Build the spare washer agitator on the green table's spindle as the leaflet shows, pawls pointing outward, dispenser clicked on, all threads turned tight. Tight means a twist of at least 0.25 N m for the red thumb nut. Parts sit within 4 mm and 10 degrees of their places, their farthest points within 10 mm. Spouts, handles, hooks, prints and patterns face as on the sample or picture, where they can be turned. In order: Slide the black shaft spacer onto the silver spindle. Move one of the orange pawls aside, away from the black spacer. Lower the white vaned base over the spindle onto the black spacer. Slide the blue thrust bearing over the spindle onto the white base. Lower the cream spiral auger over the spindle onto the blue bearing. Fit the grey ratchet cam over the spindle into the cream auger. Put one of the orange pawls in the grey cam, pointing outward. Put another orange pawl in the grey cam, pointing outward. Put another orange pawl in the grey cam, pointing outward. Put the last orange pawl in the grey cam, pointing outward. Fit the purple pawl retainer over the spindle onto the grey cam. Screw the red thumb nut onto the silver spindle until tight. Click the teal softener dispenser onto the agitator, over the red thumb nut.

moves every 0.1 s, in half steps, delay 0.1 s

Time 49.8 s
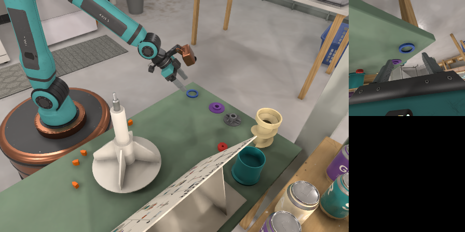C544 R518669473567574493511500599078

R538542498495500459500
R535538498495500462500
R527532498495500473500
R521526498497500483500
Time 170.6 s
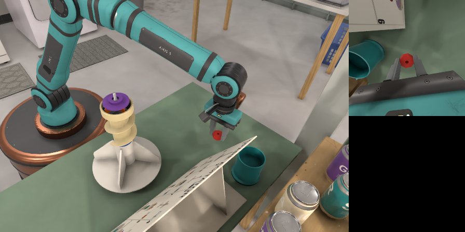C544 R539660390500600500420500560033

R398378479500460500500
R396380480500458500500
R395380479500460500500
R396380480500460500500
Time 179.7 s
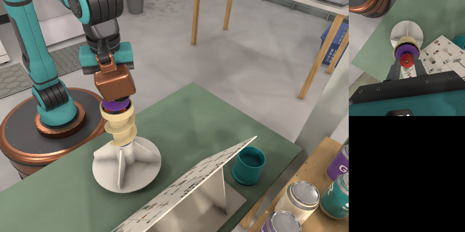C544 R465602372500600500598500519033

R501498499500606500500
R501498499500630500500
R501498499500642500500
R500498500499648501500
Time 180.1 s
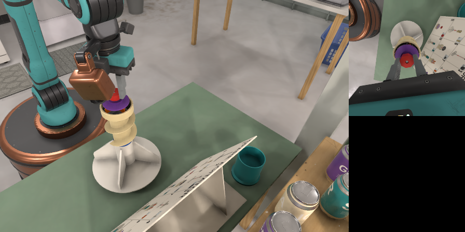C544 R465602372500600500594500466033

R500498500499644501500
R500498500500620500500
R500498500500592500500
R500498500500568500500
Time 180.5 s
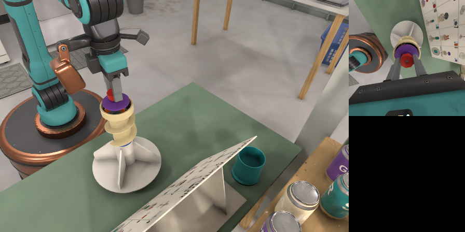C544 R465602371500600500549500413033

R500498500500556500500
R499498501500552500500
R499498501500554500500
R499498501500578500500
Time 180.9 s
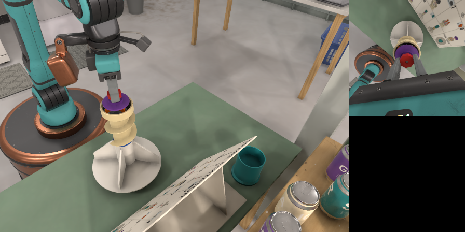C544 R465602371500600500519500402033

R499498501500604500500
R499498501500610500500
R499498501501600501500
R499498501501568501500
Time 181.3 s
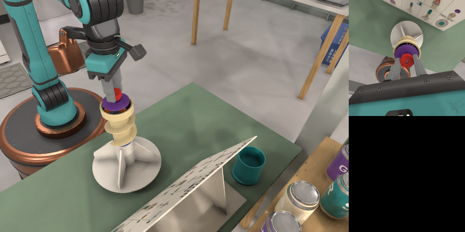C544 R465602371500600500470500405033

hold
hold
hold
hold
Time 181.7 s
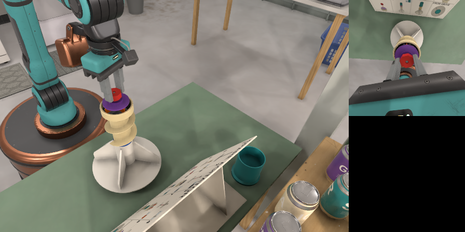C544 R465602371500600500450500414033

hold
R500498503500500500510
hold
hold
hold
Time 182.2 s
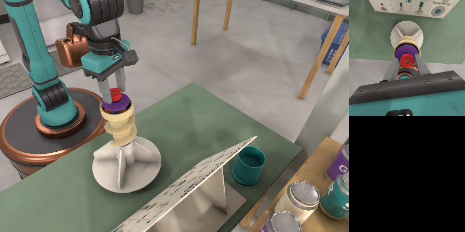C544 R465602371500600500449500414043

R499496501500496500500
R499498501500476500500
R499498501500450500500
R499498501500414500500
R497498503500386500500
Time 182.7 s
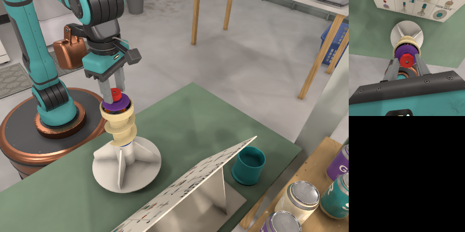C544 R465602371500600500462500408043

R497496503500366500500
R499498504500358500500
R500496503500354500500
R500498503499352499500
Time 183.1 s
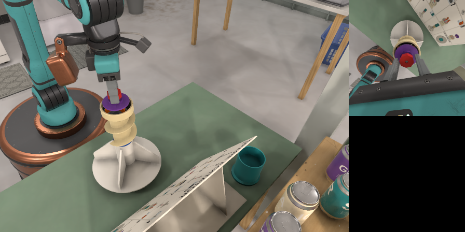C544 R465602371500600500529500404043

R499498501499352499500
R499498501499352499500
R499498501499352499500
R499496501500352500500
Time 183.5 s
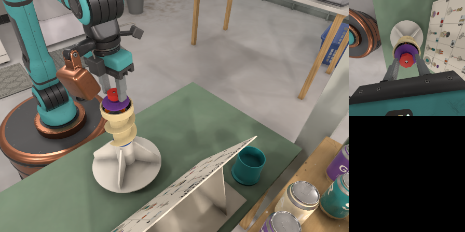C544 R465602371500600500588500452043

R500496503500352500500
R499496501500352500500
R500498503499352499500
R499498501499352499500
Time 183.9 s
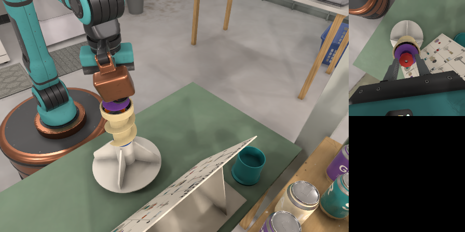C544 R465602371500600500596500528043

R499498501499352499500
R499498501500352500500
R499498501500352500500
R499498504500354500500
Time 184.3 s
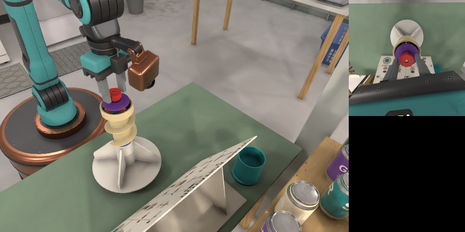C544 R465602371500600500548500587043

R499498504500354500500
R499496504500354500500
R499496501500352500500
R499496501500352500500
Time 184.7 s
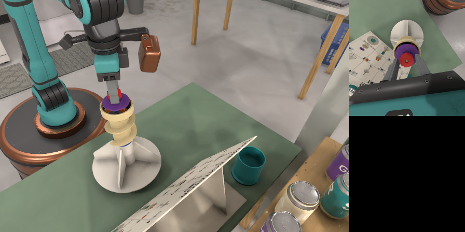C544 R465602371500600500474500596043

R499498501500352500500
R499498501500352500500
R499498501500352500500
R499498501500356500500
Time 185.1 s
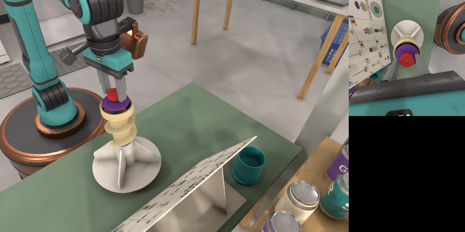C544 R465602371500600500413501550043

R499498501500372500500
R500498503500394500500
R500496503500430500500
hold
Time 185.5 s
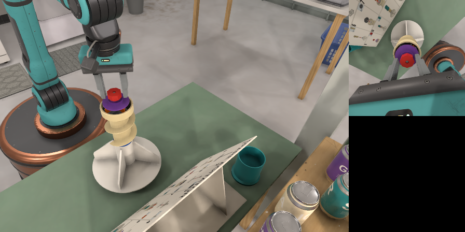C544 R465602371501600500401501486043

hold
R499498501
hold
R499498501499500501488
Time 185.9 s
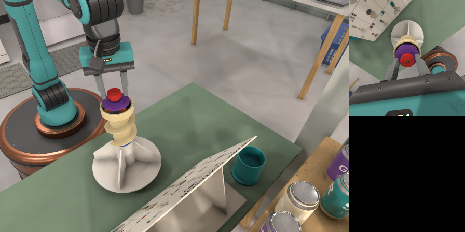C544 R465602371501600500403501475043

hold
hold
R500498503500500500500
R500498503500504500500
R500498503500524500497
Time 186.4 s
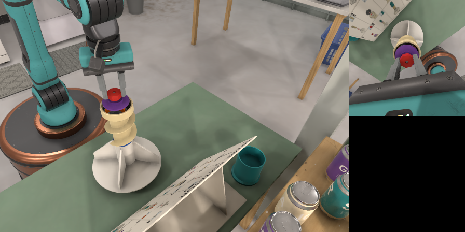C544 R465602371500600500403500475033

R500498503500550500500
R500498503500586500500
R500498503500616500500
R500498503500636500500
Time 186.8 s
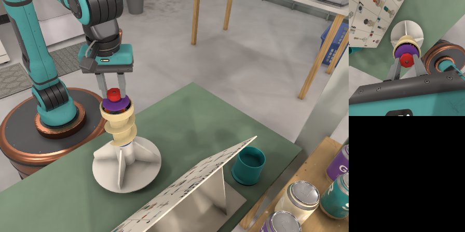C544 R465602371500600500400500501033

R500498503500644500500
R500498503500648500500
R501498501500648500500
R503498503500650500500
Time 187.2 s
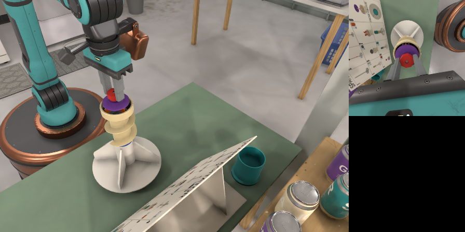C544 R464602371500600500427500569033

R503498503500650500500
R503498503500650500500
R501498501500648500500
R501498501501648499500
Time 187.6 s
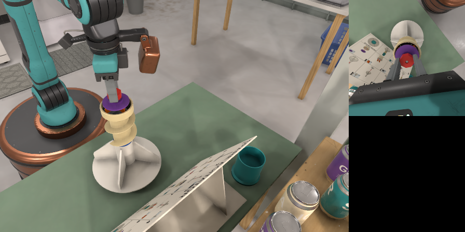C544 R464602371500600500497500600033

R501498501501648499500
R501498501501650499500
R503498500500650500500
R503498500500650500500
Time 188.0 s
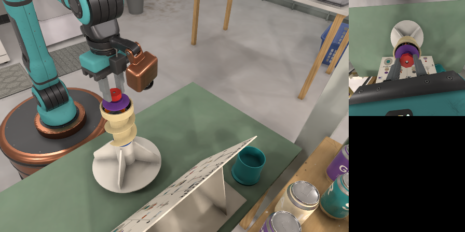C544 R464602371500600500568500573033

R503498500500650500500
R503498500501650499500
R503498500500650500500
R501498501499648499500
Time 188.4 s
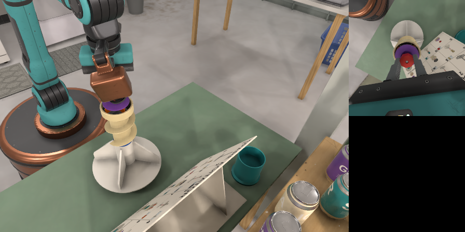C544 R465602372500600500600500504033

R500498500499648499500
R500498500499648499500
R500498500500650500500
R500498500500650500500
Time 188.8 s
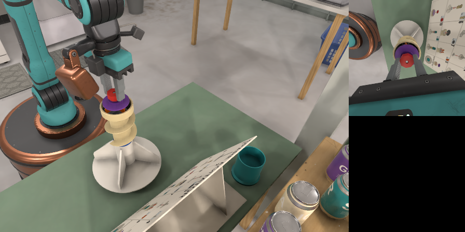C544 R465602371500600500574500433033

R500498500500650500500
R500498500500650500500
R500498500500646500500
R500498500500630500500
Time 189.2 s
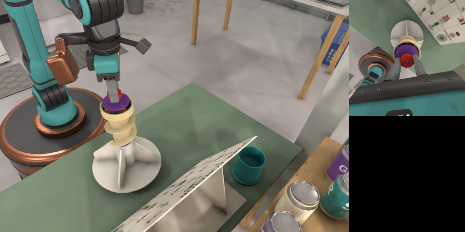C544 R465602371500600500505500400033

R499498501500606500500
R499498501500570500500
R500498503500540500500
hold
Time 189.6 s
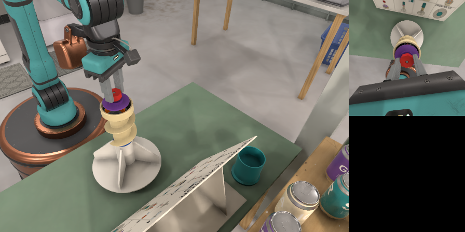C544 R465602371500600500453500412033

hold
hold
hold
R499498501500500500510
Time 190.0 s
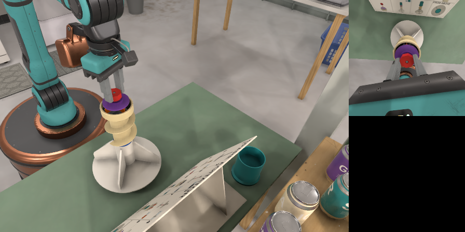C544 R465602371500600500449500414033

hold
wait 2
R500498503500496500500
R500498503500476500500
R500498503500450500500
